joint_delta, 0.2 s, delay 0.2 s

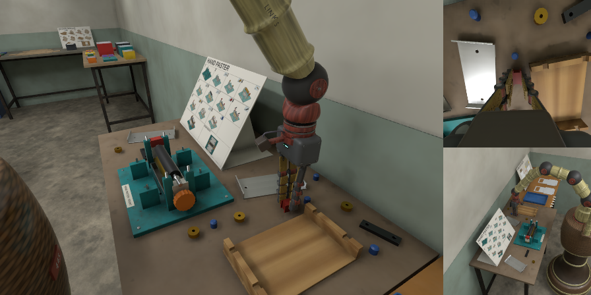R joints 1 42 30 71 0 37 3, 697 -8 30, 1 0 -100, -5 -100 0, 20. Torso joints 269. Base. Camera 388 -384 433, 30 82 -49, 93 -36 -3

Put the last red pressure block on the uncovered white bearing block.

R497445497535499522498490 B500500500
